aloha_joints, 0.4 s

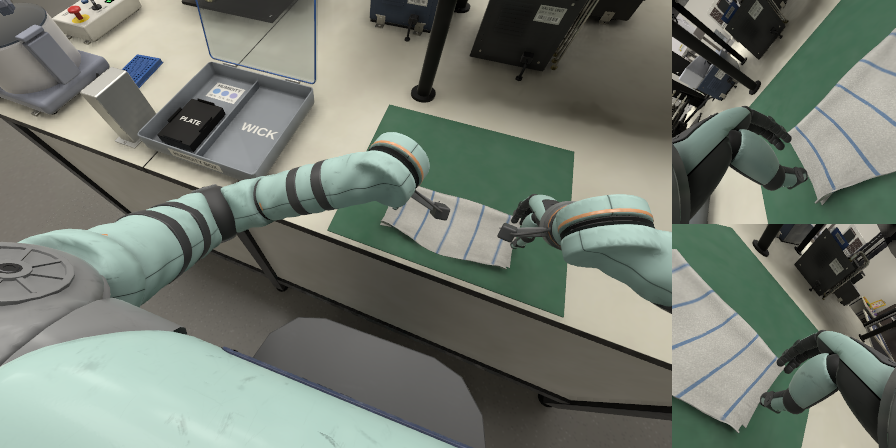R joints 42 57 -50 130 63 -106 108, 427 -183 922, -1 0 -100, 100 -5 -1, 37, tips 13 14 105, 18 64 105, 3 64 105. L joints 45 21 -48 116 59 -128 108, 437 28 922, 0 0 -100, -100 5 0, 36, tips 13 -15 104, 18 -64 106, 4 -63 105. Torso joints 279. Base. Camera 102 23 1389, 44 19 -88, 33 -94 -3
[0.779, 0.372, -0.834, 2.017, 1.031, -2.234, 1.877, 0.45, 0.013, -0.015, 0.104, 0.018, -0.064, 0.106, 0.004, -0.063, 0.105, 0.740, 0.990, -0.867, 2.273, 1.106, -1.849, 1.879, 0.46, 0.013, 0.014, 0.105, 0.018, 0.064, 0.105, 0.003, 0.064, 0.105, 0.279, 0.000, 0.000, 0.000]

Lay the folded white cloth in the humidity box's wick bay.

[0.879, 0.378, -0.839, 1.761, 0.929, -1.937, 1.678, 0.46, 0.012, -0.014, 0.104, 0.018, -0.064, 0.106, 0.004, -0.064, 0.105, 0.797, 0.918, -0.861, 2.015, 1.044, -1.669, 1.666, 0.47, 0.012, 0.015, 0.105, 0.018, 0.065, 0.105, 0.003, 0.065, 0.105, 0.279, 0.000, 0.000, 0.000]
